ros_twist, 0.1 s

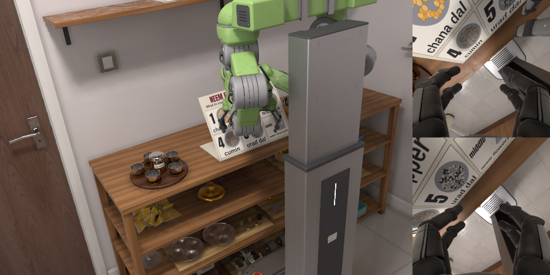R 291 -65 120, 0 0 -100, -71 -70 0, 66, tips 18 -41 147, 18 41 146, -18 41 147, -18 -41 147. L 303 93 161, 0 0 -100, -71 -70 0, 76, tips 19 47 146, 18 -46 146, -18 -46 146, -18 46 146. Base. Camera -968 908 883, 79 -42 -45, -51 -86 -9

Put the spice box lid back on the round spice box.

right_twist: {linear: {x: 0.000, y: 0.000, z: 0.000}, angular: {x: 0.00, y: 0.00, z: 0.00}}
right_gripper: {position: 0.065}
right_thumb: {thumb_x: 0.000, thumb_y: 0.000, thumb_z: 0.000}
right_index: {index_x: 0.000, index_y: 0.000, index_z: 0.000}
right_middle: {middle_x: 0.000, middle_y: 0.000, middle_z: 0.000}
right_ring: {ring_x: 0.000, ring_y: 0.000, ring_z: 0.000}
left_twist: {linear: {x: 0.000, y: 0.000, z: 0.000}, angular: {x: 0.00, y: 0.00, z: 0.00}}
left_gripper: {position: 0.077}
left_thumb: {thumb_x: 0.000, thumb_y: 0.000, thumb_z: 0.000}
left_index: {index_x: 0.000, index_y: 0.000, index_z: 0.000}
left_middle: {middle_x: 0.000, middle_y: 0.000, middle_z: 0.000}
left_ring: {ring_x: 0.000, ring_y: 0.000, ring_z: 0.000}
cmd_vel: {linear: {x: -0.014, y: -0.283}, angular: {z: 0.01}}
